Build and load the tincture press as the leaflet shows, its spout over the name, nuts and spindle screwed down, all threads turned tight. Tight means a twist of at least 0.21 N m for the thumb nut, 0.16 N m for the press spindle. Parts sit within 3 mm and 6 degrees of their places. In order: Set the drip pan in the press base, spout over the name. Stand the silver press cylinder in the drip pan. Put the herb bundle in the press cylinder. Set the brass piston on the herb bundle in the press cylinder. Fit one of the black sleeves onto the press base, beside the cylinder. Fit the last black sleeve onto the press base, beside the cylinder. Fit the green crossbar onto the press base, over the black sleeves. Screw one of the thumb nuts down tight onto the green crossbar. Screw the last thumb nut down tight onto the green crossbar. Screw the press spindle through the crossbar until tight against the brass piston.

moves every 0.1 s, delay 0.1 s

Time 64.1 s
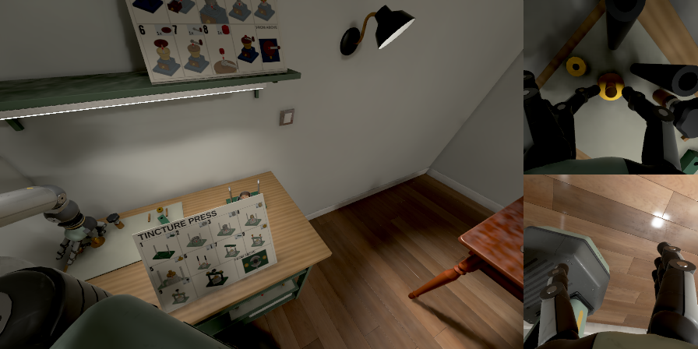C541 R587780204514599505569494428126t500425645i523574647m500574647r477574647e574634183 L323672344477597510541500591030t500526645i523398630m500477646r477402633e367559280 E520541

Lt500499500i500499500m500501500r500495496
hold
Lt500497501m500502501
L501500499t500496500m500504500
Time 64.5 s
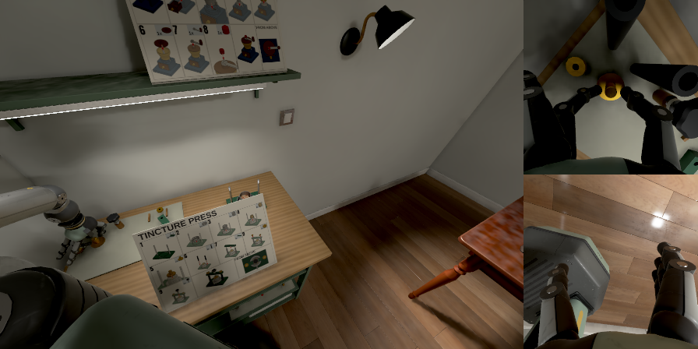C541 R587780204514599505569494428126t500425645i523574647m500574647r477574647e574634183 L323672344477597511541500591027t500524645i523398630m500479646r477400631e367559281 E520541

Lt500495500
Lt500495500m500505500
Lt500495500m500504500
Lt500495500m500504500
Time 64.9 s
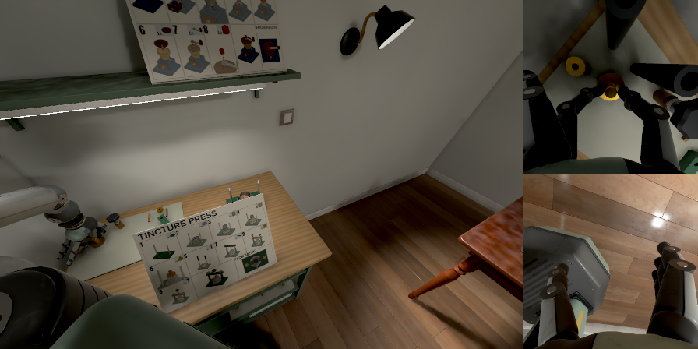C541 R587780204514599505569494428126t500425645i523574647m500574647r477574647e574634183 L323673344477597511541500591017t500519645i523399631m500484646r477398630e367559281 E520541

Lt500498500m500499500
Lt500496498i500499499m500507497
Lt500491496i500502502m500515494r500503502
L500498499t500488495i500506505m500520492r500506505
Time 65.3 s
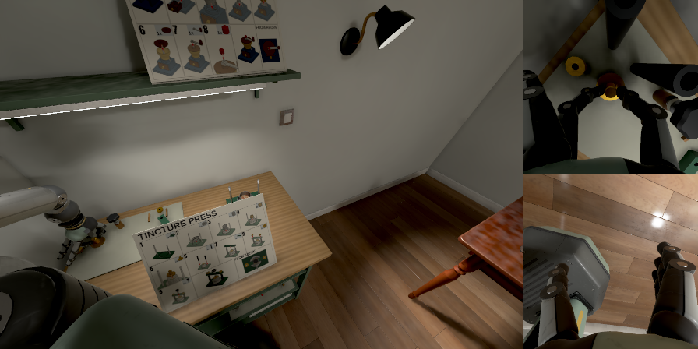C541 R587780204514599505569494428126t500425645i523574647m500574647r477574647e574634183 L323673344477597511541500591014t500517645i523399631m500485646r477399630e367559281 E520541

L500496499i500507506r500508506
L501494499t500488495i500508506r500506504e499496499
L504491500r500504503e499495498
L508490501500500501500i500504503
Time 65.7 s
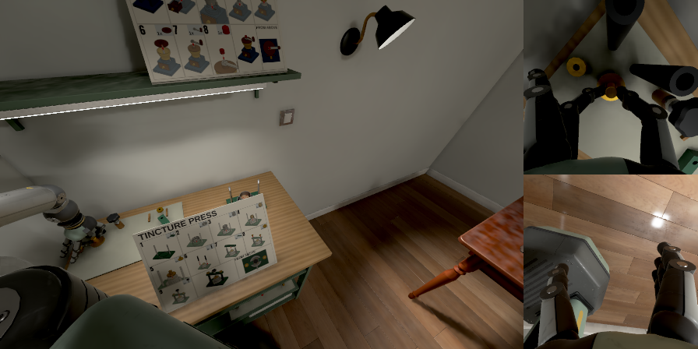C541 R587780204514599505569493428126t500425645i523574647m500574647r477574647e574635183 L324672344477597511541500591012t500516645i523408638m500486646r477411640e367559280 E520541

L515488504501500502500
L523488506501500502500
L533489507501500502500
L542489510501501502500
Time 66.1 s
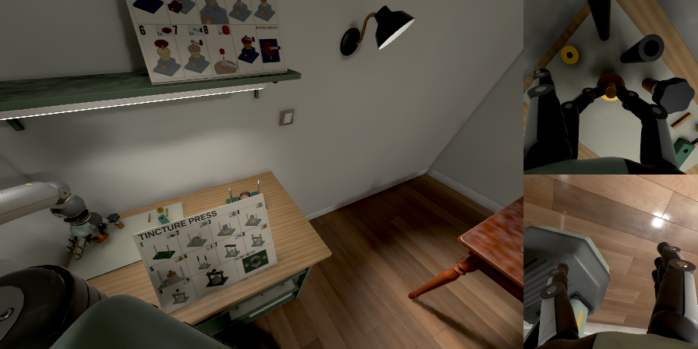C541 R587780204514599505569494428126t500425645i523574647m500574647r477574647e574635183 L331667346474596511541500591012t500516645i523411640m500486646r477411640e366558277 E520541

L549490512500503501500
L555491514500504500500
L557491513500504499500
L558489513499505498500
